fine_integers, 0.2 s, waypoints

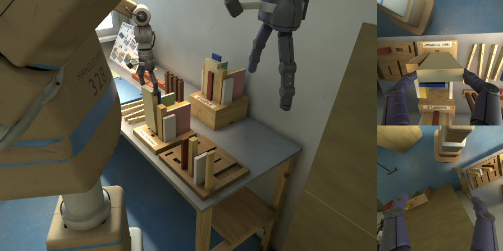R 392 -122 575, 0 0 -100, 0 100 0, 126, tips 0 -74 146, 0 74 147. L 195 586 231, 3 -5 -100, -48 87 -6, 82, tips 0 50 146, 0 -49 146. Base. Camera 185 -550 779, 14 83 -55, 99 -16 1
39216,-12187,57523,1,-31391,42,12610,0,-7438,14612,0,7363,14674,19490,58646,23106,-7788,30282,-936,8188,0,4962,14583,0,-4886,14636,0,0,0

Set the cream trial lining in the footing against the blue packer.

39172,-12196,57540,-2,-31391,43,12610,0,-7436,14613,0,7360,14675,19927,58589,23071,-7741,30262,-900,6718,0,1278,13904,0,146,13342,1,1,0
